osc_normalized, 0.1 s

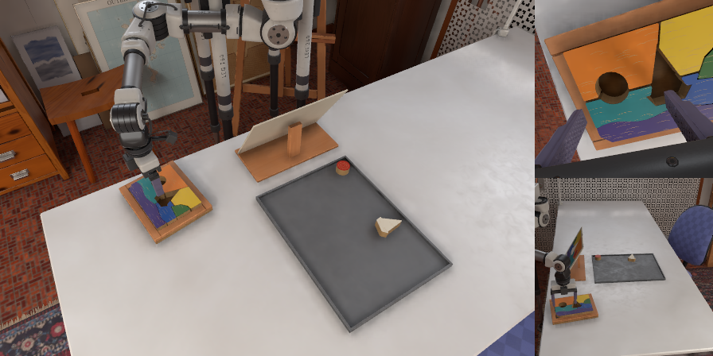R 459 -473 66, 0 0 -100, 97 23 0, 92. Base. Camera 1191 -417 852, -60 24 -77, 38 93 -1

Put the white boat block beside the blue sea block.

[0.097, 0.116, 0.021, -0.007, 0.000, -0.043, -0.03, 0.000, 0.000, 0.000]
